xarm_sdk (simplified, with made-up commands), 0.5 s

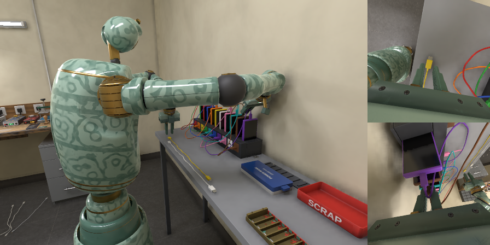R 642 -93 195, 0 73 -68, -100 -1 0, 11. L 365 229 44, 0 20 -98, 100 0 0, 21. Base. Camera 62 -863 406, 33 91 -26, 94 -35 -4
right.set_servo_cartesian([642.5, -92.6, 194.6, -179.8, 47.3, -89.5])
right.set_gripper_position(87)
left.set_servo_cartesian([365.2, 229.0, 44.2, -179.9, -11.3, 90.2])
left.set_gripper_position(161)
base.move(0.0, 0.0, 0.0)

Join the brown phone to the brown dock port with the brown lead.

right.set_servo_cartesian([642.5, -92.2, 178.6, -180.1, 46.3, -89.7])
right.set_gripper_position(2)
left.set_servo_cartesian([365.4, 228.9, 44.1, -179.9, -11.3, 90.2])
base.move(0.2, 0.0, 0.0)
